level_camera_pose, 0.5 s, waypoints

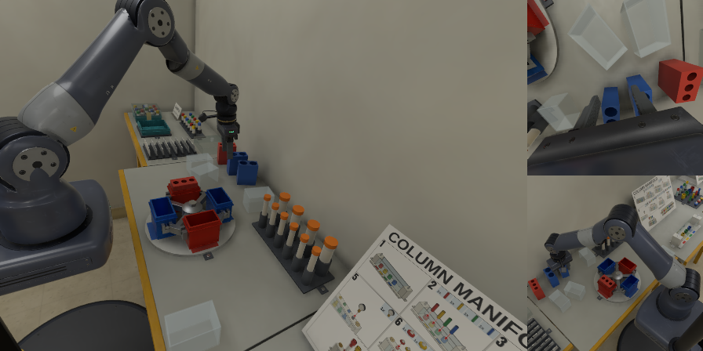R -77 434 896, 9 100 4, -40 0 92, 58. Base. Camera 1363, 7 50 86, 99 -15 0
R481609474509600504460500592058 B500500500

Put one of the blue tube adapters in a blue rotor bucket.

R490612491513599504465500594058
